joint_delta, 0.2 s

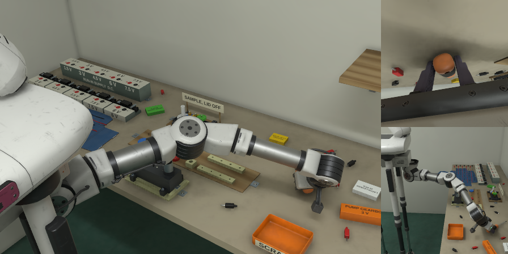R joints 28 96 115 51 107 89 -113, 782 -452 16, 53 34 -77, -54 84 0, 38. Torso joints 568. Camera -229 -677 892, 72 44 -55, 49 -87 -6

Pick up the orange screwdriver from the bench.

R501495501494497502504498
